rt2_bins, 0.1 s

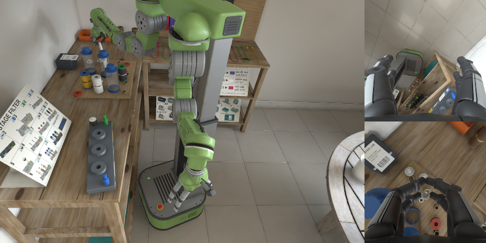R 272 -833 206, 7 -49 -87, -94 -33 12, 0, tips 19 -6 146, 18 7 146, -18 16 146, -18 -16 146. L 179 509 222, 0 0 -100, 98 20 0, 126, tips 18 74 147, 18 -74 147, -18 -74 147, -18 74 147. Base. Camera 431 861 965, -35 -65 -68, -91 41 8

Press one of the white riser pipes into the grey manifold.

0 139 143 135 132 136 136 255 128 128 128 128 128 128 128 128 128 128 128 128 128 128 128 128 128 128 0 128 128 128 128 128 128 128 128 128 128 128 128 128 128 128
